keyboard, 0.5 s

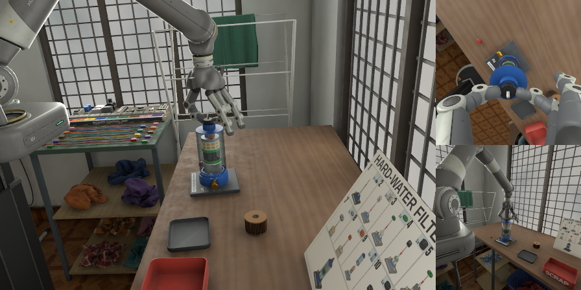R -59 378 1107, 0 100 0, 82 0 -57, 25, tips 0 -26 158, 30 99 174, 0 23 160, -30 97 175. Base. Camera 1437, -3 38 92, 100 8 0

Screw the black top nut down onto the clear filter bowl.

> e64 x15 index 0 -1 0 ring 0 -1 0
